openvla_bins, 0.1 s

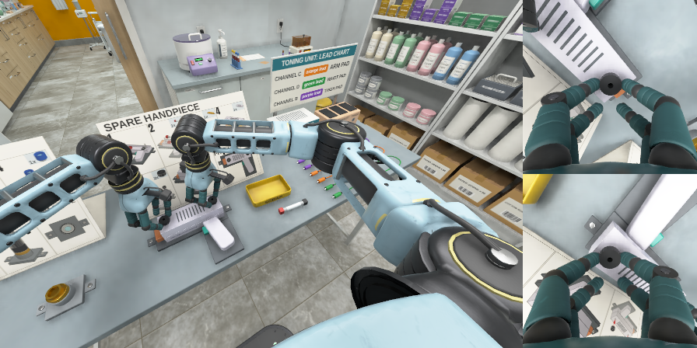R -162 68 569, -6 68 73, -31 68 -66, 22, tips 19 -19 131, 19 19 132, -19 18 131, -19 -17 131. L -281 119 523, 7 71 70, -22 70 -68, 24, tips 18 21 131, 19 -19 132, -19 -17 131, -19 17 131. Base. Camera 534, 0 -70 -72

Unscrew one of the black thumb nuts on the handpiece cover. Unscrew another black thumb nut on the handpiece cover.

129 130 126 127 101 100 19 128 132 128 128 124 128 128 128 127 128 128 127 129 130 126 128 101 99 32 128 124 127 128 134 127 128 133 126 128 123 126 128 128 128
